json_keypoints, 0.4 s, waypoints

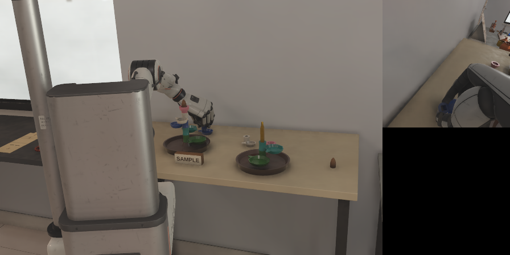R 879 -218 37, 39 -10 -92, -25 -97 0, 6, tips 22 47 176, 22 87 178, 9 62 101, -14 57 89, -30 57 80. Camera -998 -198 668, 95 2 -32, 0 -100 -6
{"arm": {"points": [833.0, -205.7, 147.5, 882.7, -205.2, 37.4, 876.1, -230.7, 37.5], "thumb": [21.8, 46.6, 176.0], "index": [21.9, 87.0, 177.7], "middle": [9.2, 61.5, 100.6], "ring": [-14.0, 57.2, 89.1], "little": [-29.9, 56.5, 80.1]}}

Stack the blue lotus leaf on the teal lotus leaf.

{"arm": {"points": [809.2, -227.3, 193.6, 857.9, -220.6, 83.7, 856.5, -240.5, 83.6], "thumb": [23.6, 72.7, 166.6], "index": [25.9, 61.1, 167.8], "middle": [9.3, 61.7, 93.4], "ring": [-13.8, 58.4, 82.3], "little": [-29.7, 58.0, 74.6]}}
